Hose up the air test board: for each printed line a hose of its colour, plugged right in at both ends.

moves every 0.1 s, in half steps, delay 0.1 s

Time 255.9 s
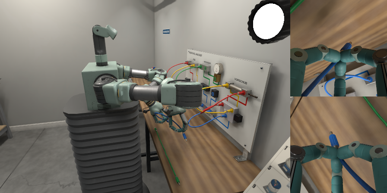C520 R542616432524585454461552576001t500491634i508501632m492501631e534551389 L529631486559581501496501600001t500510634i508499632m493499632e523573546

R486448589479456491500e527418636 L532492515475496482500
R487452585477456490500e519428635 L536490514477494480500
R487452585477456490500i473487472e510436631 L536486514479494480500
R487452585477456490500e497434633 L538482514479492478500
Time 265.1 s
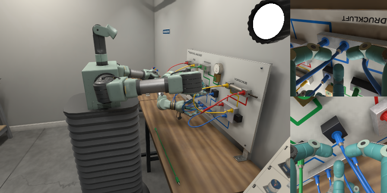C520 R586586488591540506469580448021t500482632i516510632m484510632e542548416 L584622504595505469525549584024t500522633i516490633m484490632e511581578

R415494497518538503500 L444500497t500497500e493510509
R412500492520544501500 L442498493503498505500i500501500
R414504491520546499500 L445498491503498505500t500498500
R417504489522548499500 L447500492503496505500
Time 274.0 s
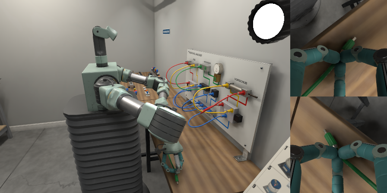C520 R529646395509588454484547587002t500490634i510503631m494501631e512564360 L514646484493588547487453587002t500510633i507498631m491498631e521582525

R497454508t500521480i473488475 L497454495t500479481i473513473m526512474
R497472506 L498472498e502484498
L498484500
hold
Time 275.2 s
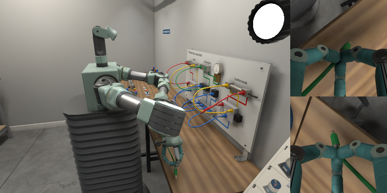C520 R528638396509588454484547587001t500490635i509501631m494501632e512559360 L514638483495588547489453587001t500509634i507498632m493499632e523574524

R536426538498500510500 L504402527505536479500
R557420548500498514500i472488473 L514386539503540478500t500478479e501368516
R570424558501496516500t500523478m528487471 L525380546503542478500e495360530
R573432566505490519500 L532376552503542478500i472513471
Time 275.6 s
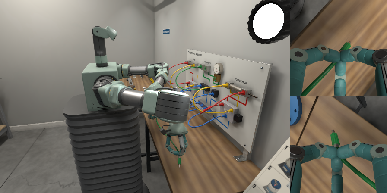C520 R535627402504589454481546587001t500490635i509501632m494500632e517551365 L515622487514587548500451587000t500509634i508499632m493499632e524558524

R561444576510484516500 L534376554503542478500e481370554
R541458585513474510500 L532378554505542481500e476380561
R520468594516466501500 L527382549505540481500e468386562
R501478597515460492500 L521390544507538483500e466402559
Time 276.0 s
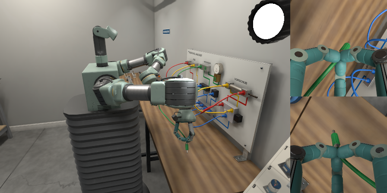C520 R544619415501591458469540586001t500490635i509501632m494501632e524544374 L522603496536583544515449585000t500509635i508499632m492499632e521536532

R488486599515460482500 L516400537506534485500
R480488600512460476500 L513406532506532487500
R480490604509464469500 L511412530506532487500e469442558
R481488606506468464500 L510414528506532485500e467448557
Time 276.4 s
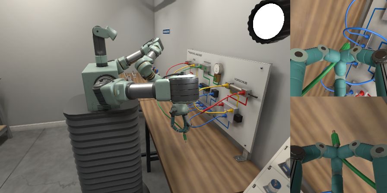C520 R543616431518593468454537581001t500490635i509501632m494501632e529543381 L525586501550578538527444579000t500509635i508499632m492499632e516520541

R487484607502472460500 L508416528507534483500e468458560
R493478606497476457500 L508420526505534483500
R502470602493480456500 L510422524505532481500
R511462599487482455500 L515428521503532480500e478488565
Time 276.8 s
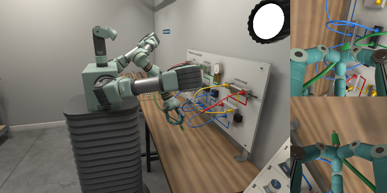C520 R542614448543586473451547573001t500490635i509501632m494501632e536539399 L527573505563572529536439570000t500509635i507499632m492499632e510512551

R520454592485482457500 L519432519503530478500e481496566
R529446586480482458500 L526440516503530478500e491514567
R536436579480480460500 L534450514503528478500
R541428573480476462500e481456596 L545460511503526478500
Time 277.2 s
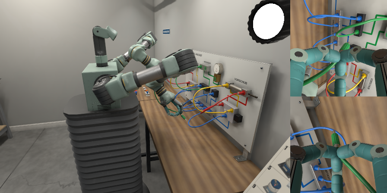C520 R546606463564571472457564564001t500490635i509501632m494501632e538529426 L531562508575563519540433562000t500509635i507499632m492499632e506510561

R546422566481472465500e482464560 L553468510503522480500
R548416558483466469500e486474524 L562478508505516483500e521576548
R547412550484462471500e494484489 L566484506504512485500e520574538
R546414542488458476500 L570490505504506485500e522572530
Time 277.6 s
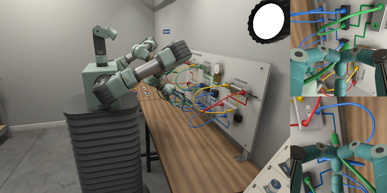C520 R554594474581554477462578550001t500490635i509501632m494500632e535521439 L541557510583554511540428556000t500509635i507499632m492499632e508520570

R543416533491456478500 L570492503502504486500e521570523
R544422527493454483500 L570496503502502488500e518564517
R545426521495454483500 L568496503504500490500e520568511
R548434514498452486500 L568498505503498492500
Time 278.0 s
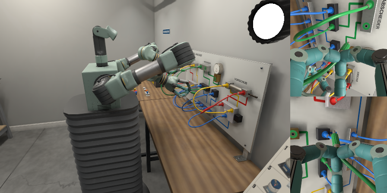C520 R562580481590544496460584536001t500490635i509501632m493500632e536523429 L553556511587548509536424554000t500509635i507499632m492499632e511529574

R553440508500452486500 L570496507503498492500
R560446503500452486500e499602366 L574498508503498492500
R566452502501454484500 L578496508
R570460503501460484500 L578496508503498494500
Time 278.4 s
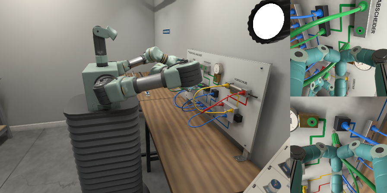C520 R571571484590538520458587525001t500490635i509501632m493500632e539538409 L565556512589545511533422552000t500509635i507499632m492499632e514540574

R566472504500466486500 L569496509
R556482505500476490500 L555498509501498496500
R540488504499484492500 L537498508
L519498505e505528495
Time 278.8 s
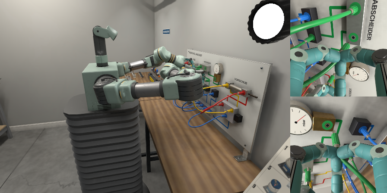C520 R582567485588532536460590519001t500490635i509501632m493500632e536546395 L577556514589544513531420552000t500509635i507499632m492499632e516550573

hold
hold
hold
hold
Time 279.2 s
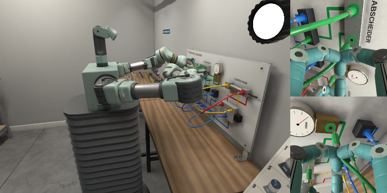C520 R584567485587531538461590517001t500490635i509501632m493500632e536547393 L579556514589543513531420552000t500509635i507499632m492499632e517552572

R498498502
hold
L494498499
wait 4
R502490498 L505492505
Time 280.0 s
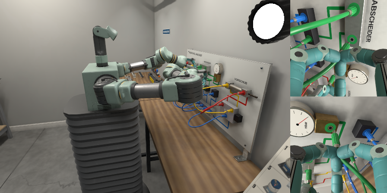C520 R584567485587531538461590517001t500490635i509501632m493500632e536547393 L578556514589543513531420552000t500509635i507499632m492499632e517552572

R507484497 L515490510
R508486499 L517492509
R509492506 L515496504
R507498509 L510498500
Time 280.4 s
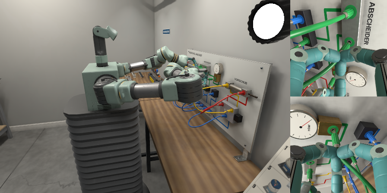C520 R586565485587531538461590517001t500490635i509501632m493500632e535547393 L581556515589543513531420552000t500509635i507499632m492499632e517553573

R507498509 L509498497
R507500505501500496500 L509500497501496496500
R508502501502498490500 L509500497501492492500
R512504500502498488500 L511502498502490490500
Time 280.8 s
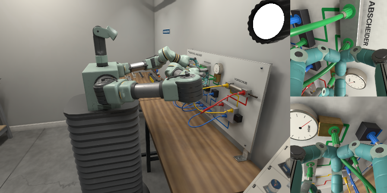C520 R587565486588530538462591518001t500490635i509501632m493500632e536547394 L583556515590542514530420552000t500509635i508499632m492499632e517554572

R514504498502498488500 L514502500501490492500
R514502500
hold
R510502502
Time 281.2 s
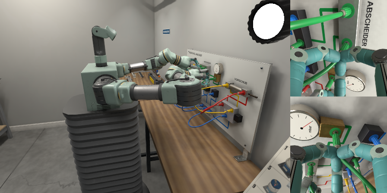C520 R588566486589524539467593518001t500490635i509501632m493501632e536551393 L584556514591538518524418553000t500509634i508499632m492499632e518555569

R510502502500500500500
hold
hold
L504498503
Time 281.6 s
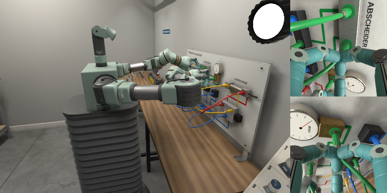C520 R588566486589524540467593518001t500490635i509501632m493501632e536551393 L584556515590538518524418553000t500509634i508499632m492499632e518555569

R514500498 L510500504
R525502498 L519502507
R535502497 L530504513
R543504499 L540506516
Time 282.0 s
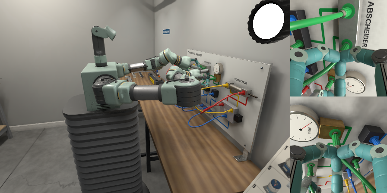C520 R589566486588524540467593518001t500491635i509501631m493501632e536551393 L585556515591538518524418553000t500509634i508498632m493499632e518555569

R551502500 L548506518
R559504501 L554508517
R559506501 L550508514
R557508501t500522479i472487474 L548508516500498500500t500479480i472514472
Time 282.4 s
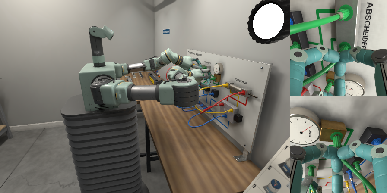C520 R591566486588524541467593518001t500491634i509502631m493502631e536552393 L587556515591538518524418553000t500508634i508498631m493498631e518557569

Rm528486473 Lm527514473
Li471515473
Ri472486475
hold
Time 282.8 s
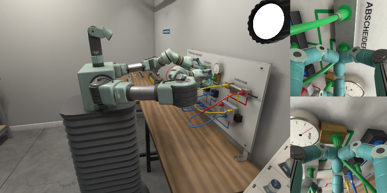C520 R592566486588524541467593518001t500492634i509503630m493502631e536552394 L588556515591538517524418552000t500508633i508497631m493497631e518557569

Lt500480481
hold
R536506500 L535506512
R519504497 L515504508
R501500496 L499502504
R490498496 L488500500
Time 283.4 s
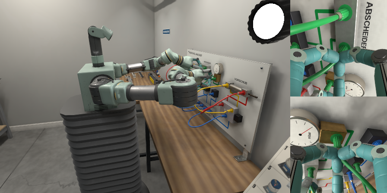C520 R592566486588524541467593518001t500491634i509503630m493502631e536552393 L588556515591538518524418552000t500508633i508497631m493497631e518557569

R485498496 L484498499
R484496498m529486472 L482496499
R486494498 L484494499
Ri472487473 Lt500479479i471514471m527513472
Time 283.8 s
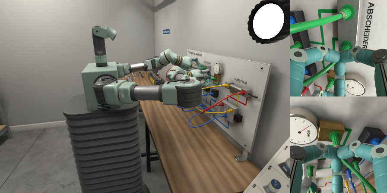C520 R590566486589524540467592518001t500491635i509502632m493501632e536552392 L586556515591538518524418553000t500509634i508498632m493498632e519556569

Rm529487470
R492494499t500523477i472488472 Lt500478478i471514470m528513471
hold
hold
